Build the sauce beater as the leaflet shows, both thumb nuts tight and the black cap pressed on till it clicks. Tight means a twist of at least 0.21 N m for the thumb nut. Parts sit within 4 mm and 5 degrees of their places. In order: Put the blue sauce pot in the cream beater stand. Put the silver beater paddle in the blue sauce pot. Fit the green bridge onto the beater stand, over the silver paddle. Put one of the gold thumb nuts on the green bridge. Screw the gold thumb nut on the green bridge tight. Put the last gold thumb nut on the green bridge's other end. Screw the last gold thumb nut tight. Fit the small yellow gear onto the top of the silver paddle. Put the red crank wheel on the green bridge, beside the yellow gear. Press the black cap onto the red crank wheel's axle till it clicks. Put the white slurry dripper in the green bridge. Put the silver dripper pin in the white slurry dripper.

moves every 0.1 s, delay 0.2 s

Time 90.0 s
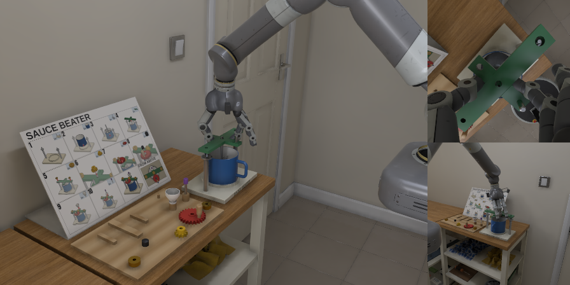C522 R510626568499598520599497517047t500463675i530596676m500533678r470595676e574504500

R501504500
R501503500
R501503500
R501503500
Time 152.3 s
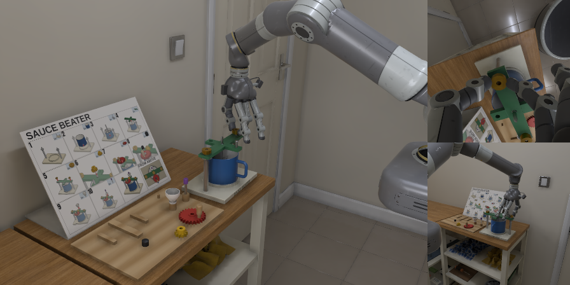C522 R522624589500600500551500414023t500476676i530595676m500522678r470595676e558524502

Rt500496500m500503500
R500500500500500500500t500495500m500504500
Ri500514492m500504500r500514492
Rt500497500i500517491r500517491
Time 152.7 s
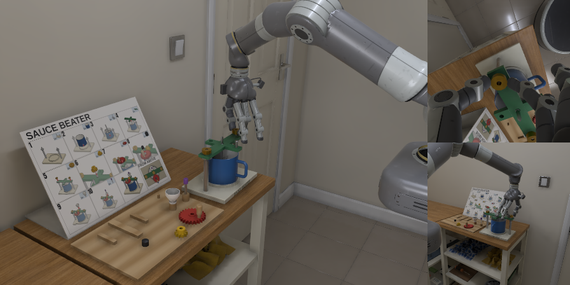C522 R522624589500600500549500413029t500473676i530595676m500525678r470595676e558524502

R501500500500496500500i500517490r500517490
R501500498500489500500i500515490r500516489
R501500498500477500500i500513490r500512491
R501500499500461500500i500510492r500510492
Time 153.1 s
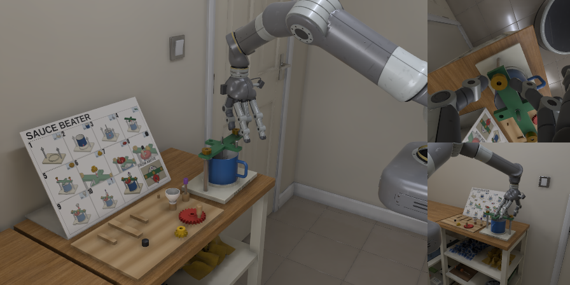C522 R523624589500600500553500415036t500469676i530612667m500529678r470612667e559524502

R501500500500450500500
R501500501500447500500
R501500501500447500500i500502499
R500499500500447500500
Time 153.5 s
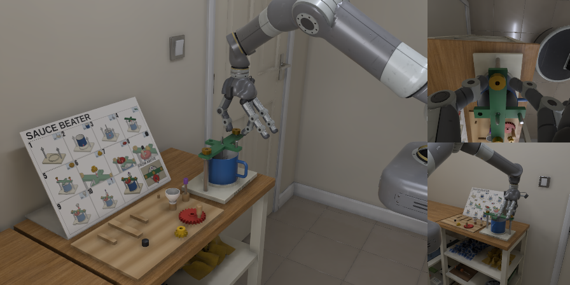C522 R523624589500600500593500464036t500469676i530623658m500529678r470624658e564518507

R500499500500447500500
R500500501500447500500
R500500501500447500500i500501499
R499500501500447500500
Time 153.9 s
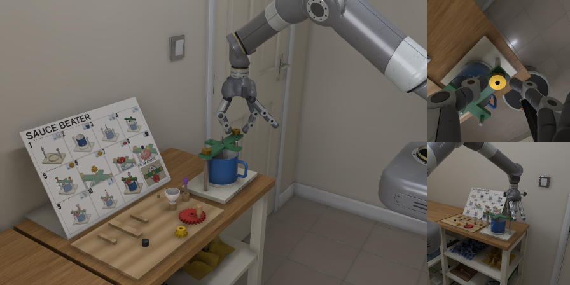C522 R523624589500600500589499545036t500469676i530624658m500529678r470624657e570513513

R499499500499447500500
R499499500499447500500
R500500500500447500500
R500500500500447500500
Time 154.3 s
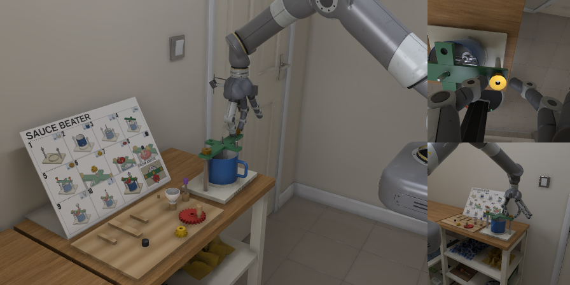C522 R523624589500600500527500596036t500469676i530623658m500529678r470624657e576511519

R499500499500447500500
R499500500500447500500
R500500500500447500500
R500499499499447500500
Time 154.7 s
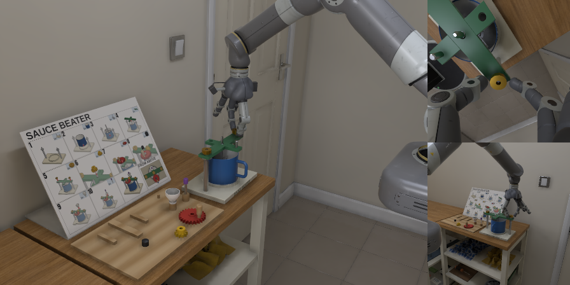C522 R522624589500600501447499585036t500469676i530623658m500529678r470624657e582509524

R500500499499446500500t500505500m500494500
R500500500500447500500
R500500500500451500500m500494500
R500500499500460500500t500505500m500494500
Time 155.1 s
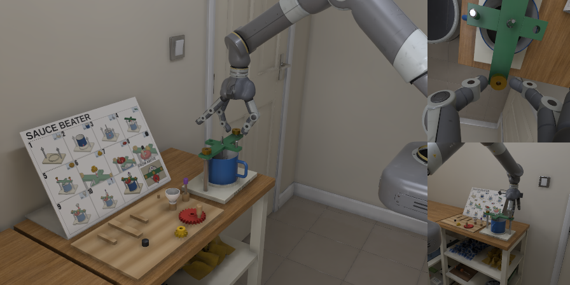C522 R522624589500600500402500517032t500471676i530623658m500526678r470624657e587509529

R500500499500471500500t500501500m500497499
R500500500500481500500t500506498i500499501m500490496r500498502
Rt500510496i500495504m500484493r500494505
R500500500500505500500t500512496i500491507m500482493r500490508
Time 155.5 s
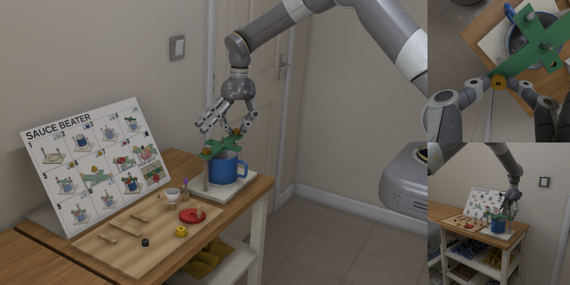C522 R522624589500600500407500462025t500474676i530623658m500522678r470624657e590509532

R500499500500521500500t500512496i500491507m500482493
R500499500500538500500i500492506r500492506
R500499501500549500500i500492505r500492505
R500499501500553500500i500492505r500492505
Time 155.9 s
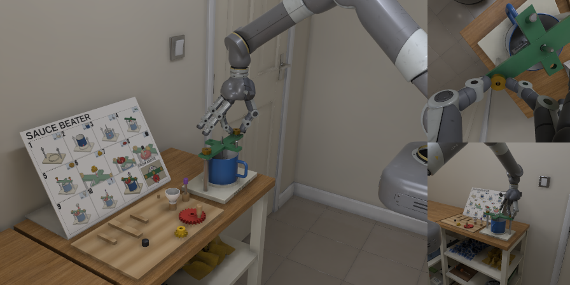C522 R522624589500600500402500480022t500475675i530614665m500521677r470615665e588509530

R501499501500553500500i500492505r500492505
R501499501500552500500i500492505r500492505
R501499500500552500500i500493504r500492505
R501499500500553500500e486502486
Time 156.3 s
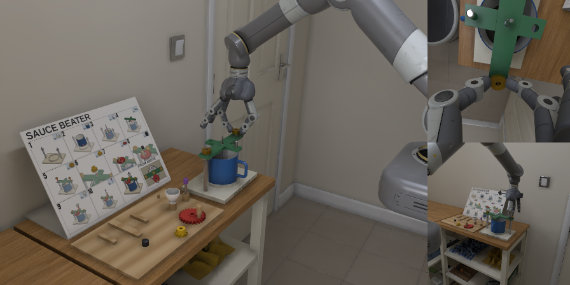C522 R522624589500600500418500558022t500475675i530605672m500521677r470606671e583509525

R501499500500552500500
R502499500500552500500
R502499500500552500500i500498501m500482494
R502499500500552500500
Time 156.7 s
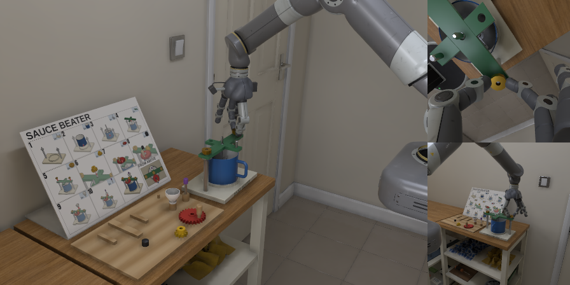C522 R522624589500600500486500599022t500475675i530600675m500521677r470599675e577510520

R502499500500553500500
R502499499500553500500
R502500499500552500500
R501500499500552500500
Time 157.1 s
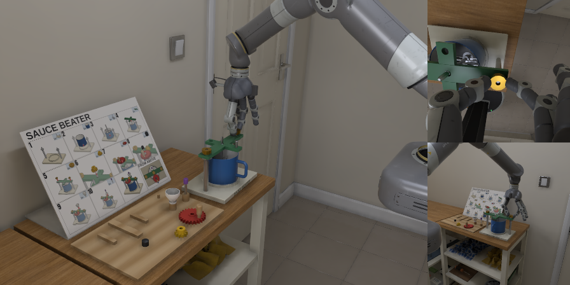C522 R523624589500600500563500578022t500475675i530598675m500520678r470599675e572512514

R501499499500552499500
R501500498500552499500
R501500499500552500500
R501499498500552500500
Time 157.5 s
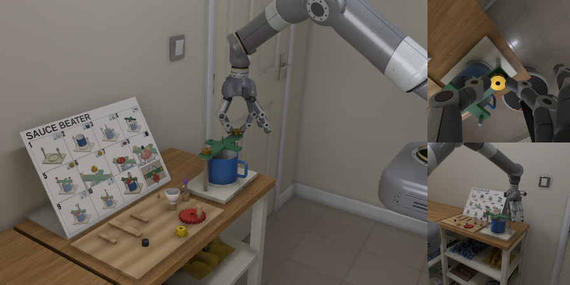C522 R523624589500600500600500507022t500475676i530598675m500520678r470599675e566516508

R501499499500547500500
R500500499500534500500
R500499499500521500500t500507498m500491497
R501499499500510500500t500501500m500499500
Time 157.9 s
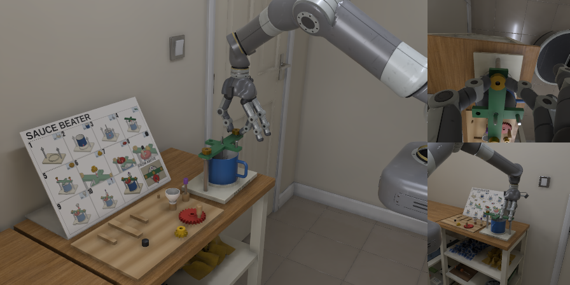C522 R523624589500600500578500438022t500475676i530598675m500520678r470599675e561521504

R501499499500503500500t500499500m500501500
Rt500497500m500502500
R500500500500500500500t500497500m500504500
Rt500495500i500506497m500507500r500506497
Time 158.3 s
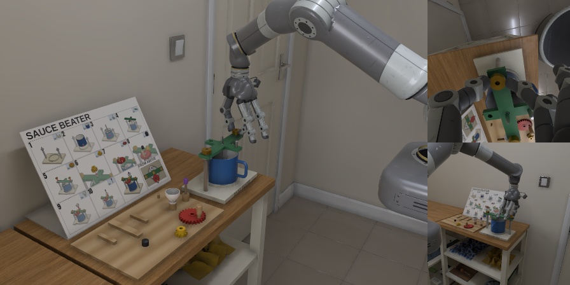C522 R523624588500600500569500427026t500472676i530598675m500521678r470599675e560522503

Ri500515491r500514491
Rt500499500i500520487r500518488
R501500500500498500500i500518487m500502500r500516488
R501500500500482500500i500512490r500512490
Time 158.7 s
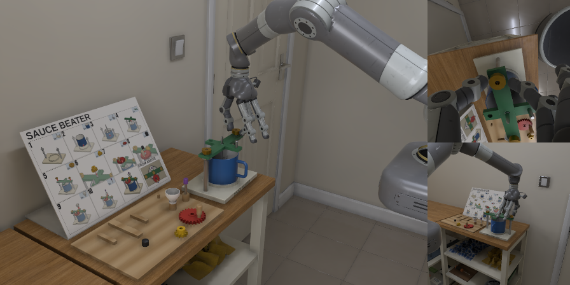C522 R523624588500600500569500427036t500468676i530607670m500527678r470607670e560522503

R501500501500461500500i500507494r500508493
R500499501500450500500i500504496
R500499501500448500500i500503498r500503498
R500500500500448500500
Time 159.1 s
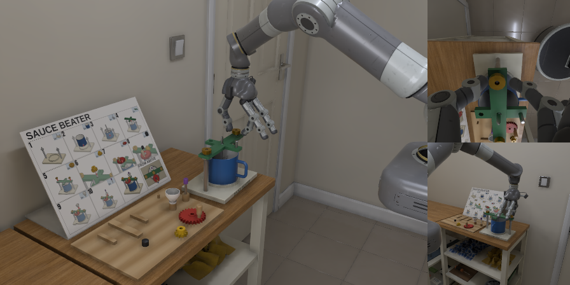C522 R523624589500600500592500460037t500469676i530622659m500529678r470622659e564518506

R500500500500447500500
R500500500500448500500
R499499501500448500500
R499500501500448500500
